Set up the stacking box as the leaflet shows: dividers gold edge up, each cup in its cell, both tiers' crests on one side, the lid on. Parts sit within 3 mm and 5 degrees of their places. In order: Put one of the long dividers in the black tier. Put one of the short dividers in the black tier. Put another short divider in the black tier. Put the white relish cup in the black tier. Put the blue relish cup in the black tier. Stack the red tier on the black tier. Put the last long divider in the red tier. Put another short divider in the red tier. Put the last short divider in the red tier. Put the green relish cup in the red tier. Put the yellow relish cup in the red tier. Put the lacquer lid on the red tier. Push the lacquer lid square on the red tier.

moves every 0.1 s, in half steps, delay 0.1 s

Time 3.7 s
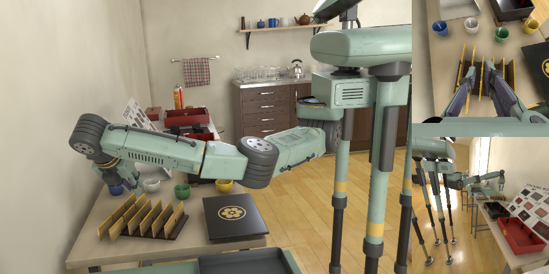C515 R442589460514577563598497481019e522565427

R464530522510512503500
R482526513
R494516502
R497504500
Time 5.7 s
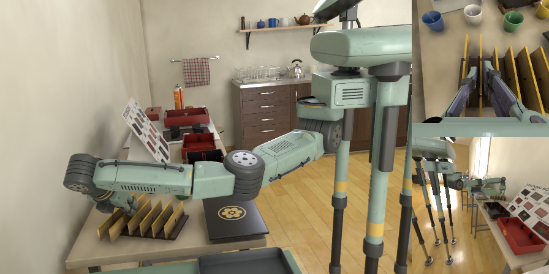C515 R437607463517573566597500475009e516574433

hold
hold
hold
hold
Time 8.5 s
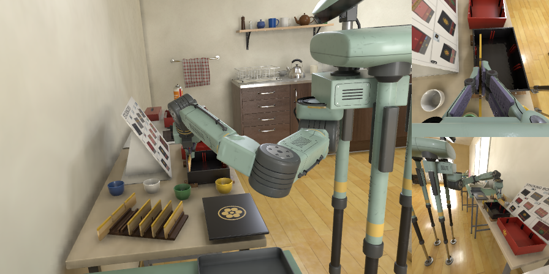C515 R481590532498576565600500503003e532567420

R551506584500492500500e473464521
R543512568502494499500e476466524
R528518544502496499500e484480516
R513522522e492498506
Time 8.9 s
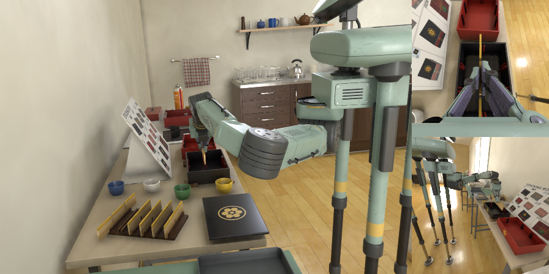C515 R491592548494576565600500509003e527559424

R504516509e493508505
hold
hold
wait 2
R499504498
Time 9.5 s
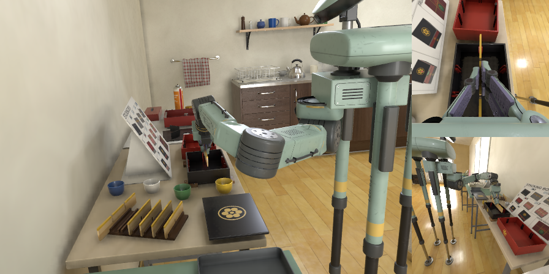C515 R492594550494576565600500509003e525559426

R502506499
R503508500
R501506502
R501506504501500502500
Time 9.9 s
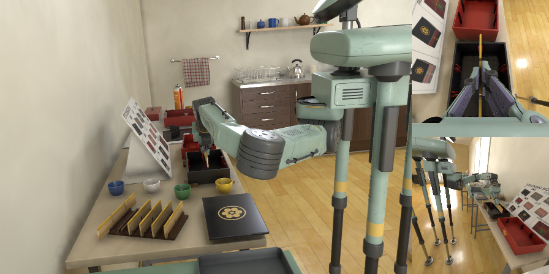C515 R492595550494576565600500509003e526559425

R499506506
R500508503
R500510500
R500512497503500500500
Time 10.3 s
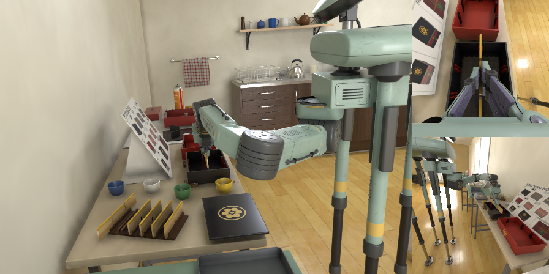C515 R492597551494575566600500509003e525560425

R500514497
R500518497504500499500
R499522498
R499526498503500500500
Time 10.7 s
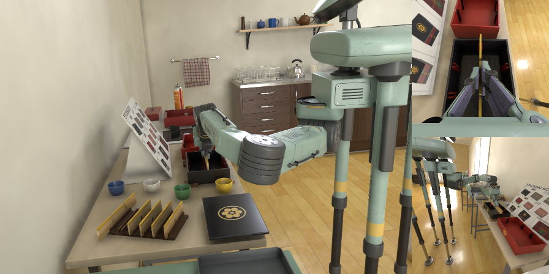C515 R492600550494574567600500509003e526563424

R500524497
R502522499
R500518500
R500514500
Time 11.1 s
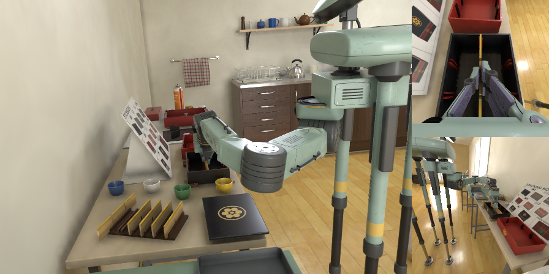C515 R492605550494573568600500509003e527566423

R500508500500500500510
R500504500
R500502500
hold
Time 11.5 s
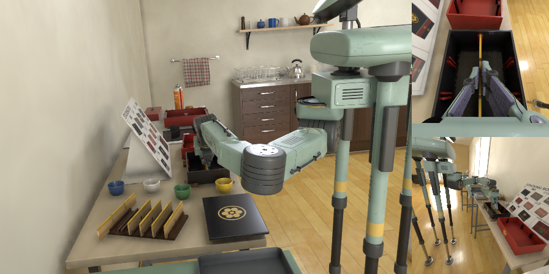C515 R492607550494573568600500509008e527567423

hold
hold
R500482500e502484499
R499462498500500500503
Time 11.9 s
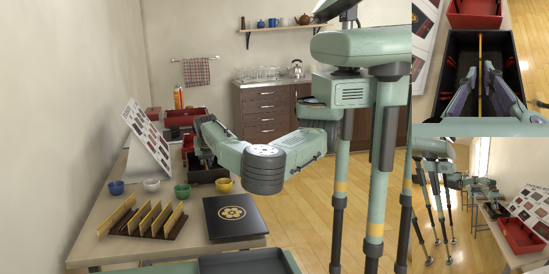C515 R492607550494573568600500509016e527568423

R498444494500502500500
R496438488500506500500
R494452470500518500500
R492474457500530500500
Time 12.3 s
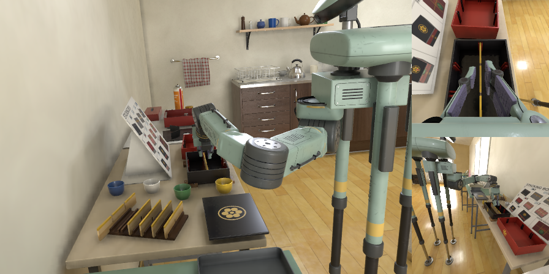C515 R492597549495573568600500507019e527564423

R491490455500538500500
R493496459500540500500
R495500465500540500500
R494500463500542500500e480518517
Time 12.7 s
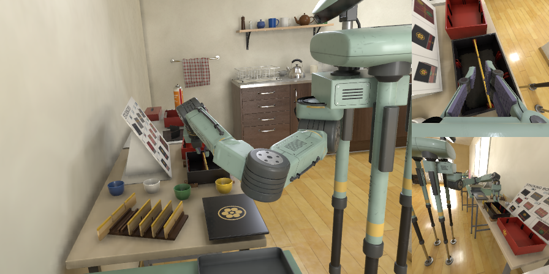C515 R490593540511573567599501483019e527572423

R494500463500542500500
R494502463499540498500
R492504461499540498500
R494502463500540500500
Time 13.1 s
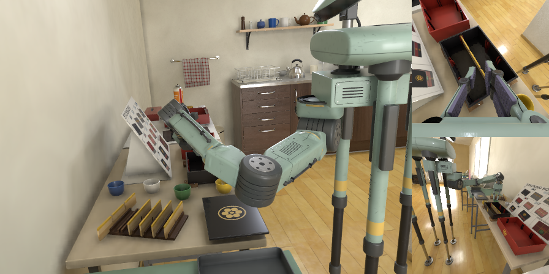C515 R489593531530573561589501455019e523575426

R494502463498540501500
R494502463498540501500
R492502461498540501500
R494502460499540498500e476488522
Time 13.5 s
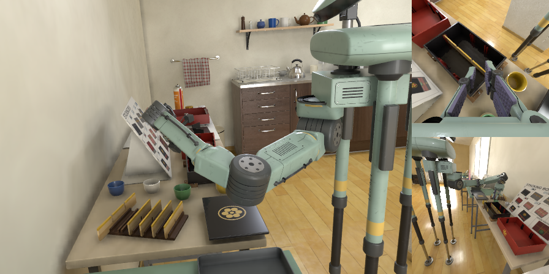C515 R487593523546573550572501431019e518577431

R494502460499542498500e479466519
R491502460498540501500
R491498462498538501500
R492504461498540501500
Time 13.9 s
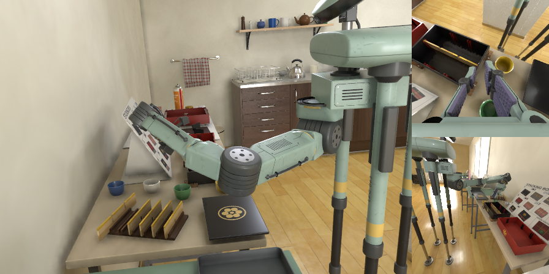C515 R486592515559573534549501413019e514572435

R492502461500540500500e493402517
R492500461498540501500e500376517
R490498458498538501500e501388526
R491502460500540500500e500404534
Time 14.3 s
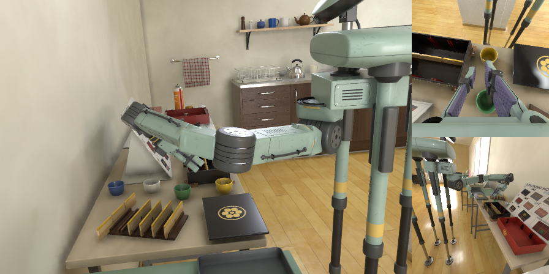C515 R484593506566573516523500403019e512557439

R491500460498540501500e503406539
R491498460500540503500e504418541
R490500461501540502500e504432541
R490500461500540500500e505444538
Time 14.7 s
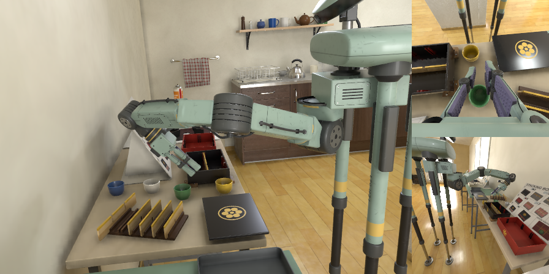C515 R482593498568573496494500400019e512539447

R491500460498540501500e506454533
R491500460498540501500e506464525
R490500461498540501500e507472517
R491500462501540502500e507478510
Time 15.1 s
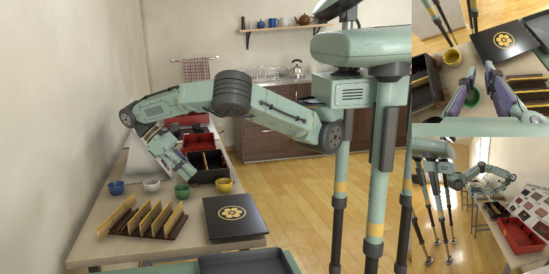C515 R480593489564573476465500406019e513529453

R491500462501540502500e510484503
R490500461498540501500e510488498
R490500461498540501500e510492493
R490500461500538500500e514492488
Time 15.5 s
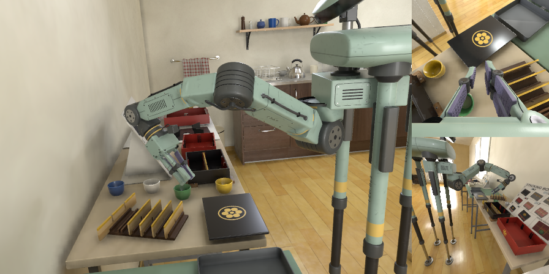C515 R478593481554573459439500420019e515525454

R490498461500538500500e516492484
R490498461498540501500e518494480
R490500461498540501500e520496476
R490502461500540500500e523498474
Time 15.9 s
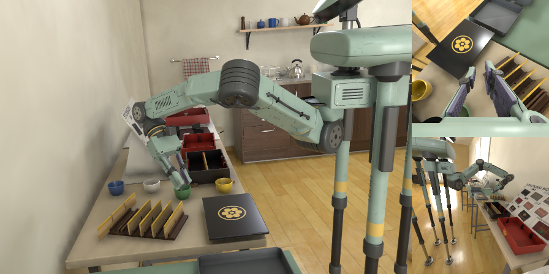C515 R476593473540573445419500441019e519524451

R490500461500540500500e525498473
R490500461500540500500e527498469
R490500461500540500500e530496467
R491502462500538500500e530510459
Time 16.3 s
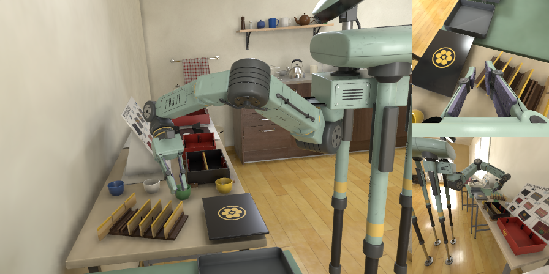C515 R473593464522573436406500467019e524523445

R489502464500538500500e531522454
R488502462500538500500e537518455
R488504462500538500500e537524452
R489506464498538501500e540526450
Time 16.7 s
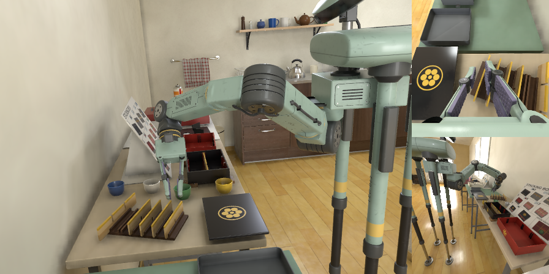C515 R471593456503573432400500495019e531526436

R490510461498536501500e543518457
R490514461500530500500e542524459
R493520469500520500500e527540462
R495524479500510500500e510538473
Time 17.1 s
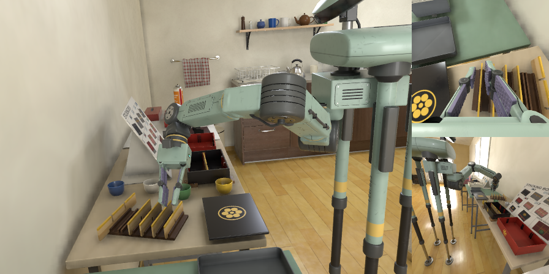C515 R469595448486573433402500521019e540531426

R496516491
R499506498
hold
hold
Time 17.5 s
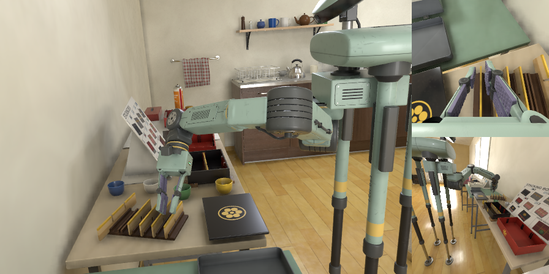C515 R468598445483573434403500525019e541536423

hold
R500510500
R500522500500502500500
R498534501
R498536501
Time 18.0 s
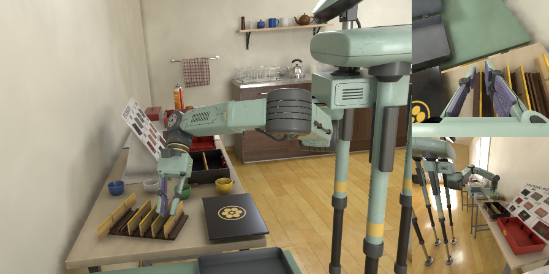C515 R468600445482573434403500525019e540537422

R500528500
R502522499
R500512500
hold
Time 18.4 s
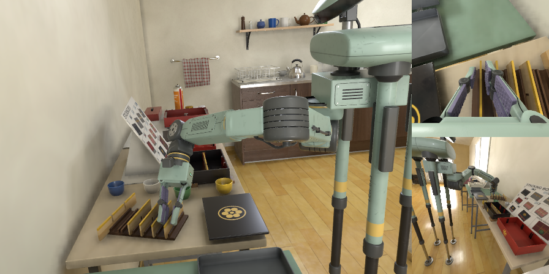C515 R468607445482573434403500526019e539541422

R500500500
R500498500500500500481
R500500500
hold
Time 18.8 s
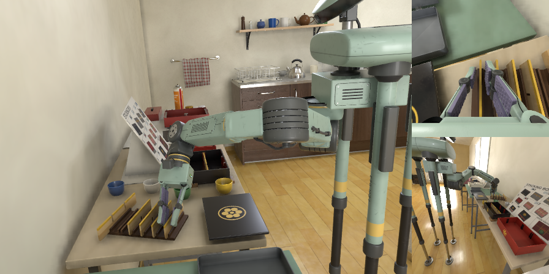C515 R468607446482573434403500526018e539541422

hold
hold
hold
hold
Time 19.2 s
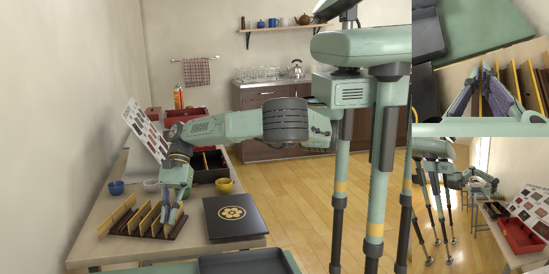C515 R468607446482573434403500526003e538541422

hold
R502484499
R500464500e509476506
R501444502
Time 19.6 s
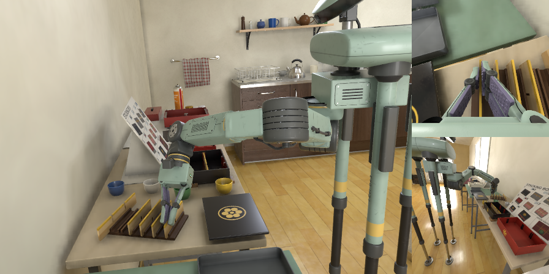C515 R468606445482573434403500526003e539540422

R501436509500502500500
R504440541502510499500
R508454575502520499500
R512472597500528500500e480478524
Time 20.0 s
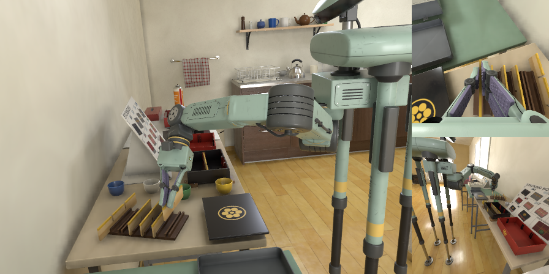C515 R468594449480574435404500529003e541534423

R513486606500532500500e472482527
R514494610500536497500e466488529
R513500606502536496500e463496528
R512502608503536498500e461496532
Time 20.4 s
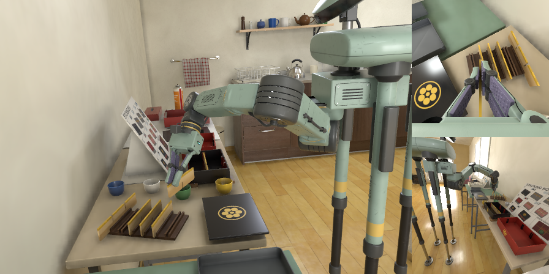C515 R471590471466573441413500550003e536530429

R512500608502536499500e459496536
R514500610502536499500e455496541
R514502607502536499500e457496543
R512502608503536498500e456498545
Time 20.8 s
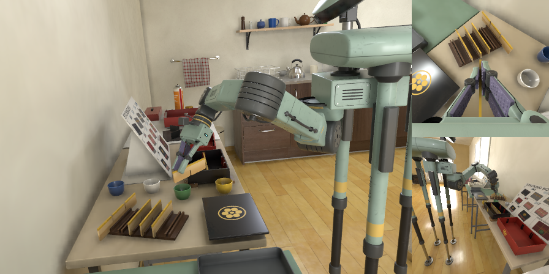C515 R474590494453574452430501571003e527529437

R514500610503536498500e444520546
R512500608502536499500e438536548
R514502607502536499500
R514500607502536499500
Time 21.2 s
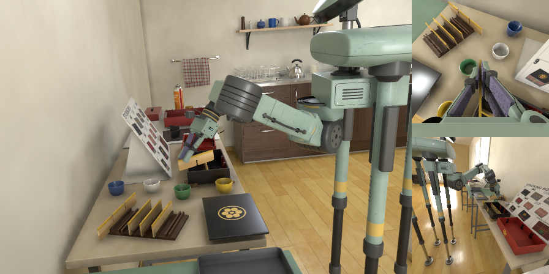C515 R477590517443575467451500587003e515532448

R514498610502536499500
R514502610502538499500e466500563
R515504605502536499500e472500561
R513506596502530499500e474504560
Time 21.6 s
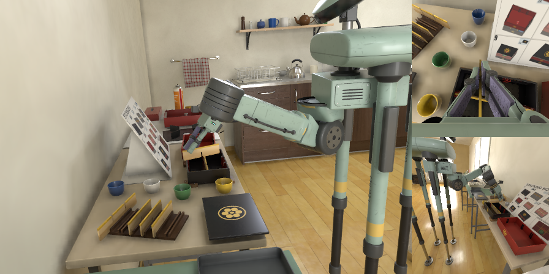C515 R480590540437576483475501597003e506534461

R511512578502520499500e477508555
R506520547502512499500e485508535
R503522525
R500516507
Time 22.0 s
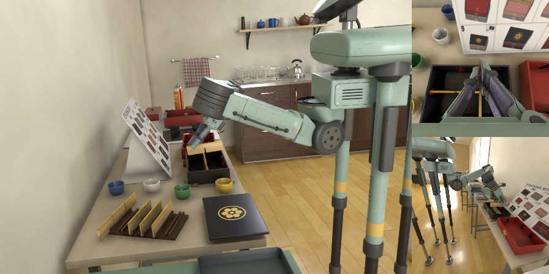C515 R483592557436576494491500600003e502535473

hold
hold
hold
hold
R499504498
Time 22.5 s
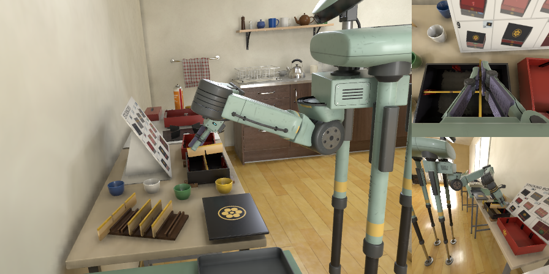C515 R483594558436577495492500600003e501535474

R497508500500498500500
R497508500
R497506500
R494506499
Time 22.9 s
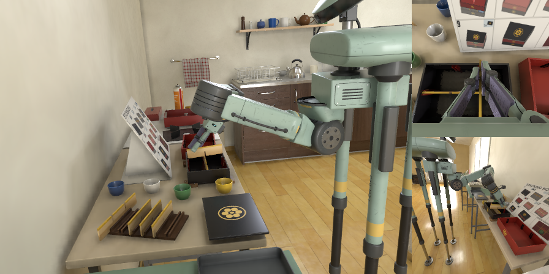C515 R482596558436577494491500600003e501536474

R494508499500500503500
R497508500
R500508500500500503500
R503508500501500504500
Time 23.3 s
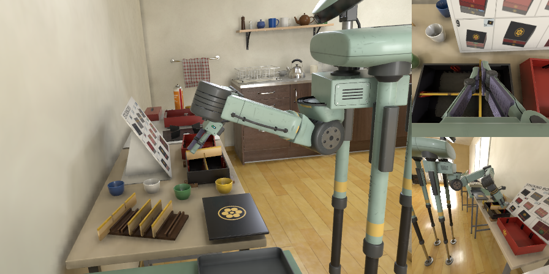C515 R481597558435576494491500600003e500537474

R504512499499500506500
R503516500499500506500
R503522500
R503524500500500503500
